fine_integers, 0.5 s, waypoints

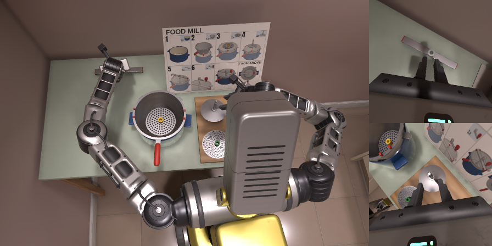R 415 -78 151, 30 42 -86, 81 -58 0, 36. L 677 329 94, 52 7 -85, 15 -99 1, 18. Base. Camera 3 175 1149, 34 -8 -94, -19 -98 1
41460,-7762,15091,-25021,-12877,-6945,3648,67698,32940,9411,-29832,-2262,-8401,1824,0,0,0

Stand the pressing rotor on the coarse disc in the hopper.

44102,-4271,7646,-25089,-12775,-6970,3948,67699,32942,9416,-29832,-2261,-8403,1824,-4,-2,-4
